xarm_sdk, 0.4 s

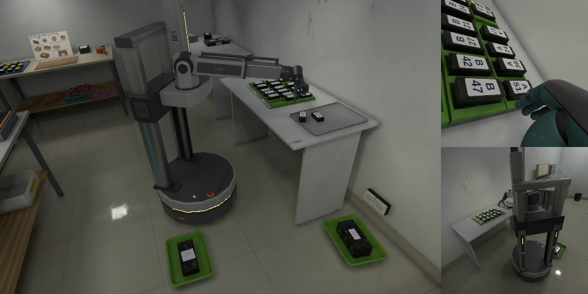R 675 341 808, -1 1 -100, 24 97 1, 93, tips 15 -6 122, 21 101 120, 4 102 123, -12 103 119, -28 100 99. Base. Camera 828 -1374 1587, -33 75 -57, 93 35 -8
arm.set_servo_cartesian([675.2, 340.6, 807.9, 179.5, -0.4, 166.4])
arm.set_gripper_position(848)
arm.move_thumb(15.2, -6.5, 122.2)
arm.move_index(20.8, 100.9, 119.5)
arm.move_middle(3.6, 101.9, 122.9)
arm.move_ring(-12.5, 102.9, 119.2)
arm.move_little(-27.9, 99.6, 99.5)
base.move(0.0, 0.0, 0.0)

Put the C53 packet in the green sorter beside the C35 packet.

arm.set_servo_cartesian([706.5, 226.8, 806.9, 179.8, -0.5, 180.7])
arm.set_gripper_position(847)
arm.move_thumb(15.2, -5.7, 121.7)
arm.move_middle(3.7, 102.1, 122.9)
arm.move_ring(-12.4, 103.2, 119.2)
arm.move_little(-27.8, 99.6, 99.6)
base.move(-0.1, 0.1, 0.0)
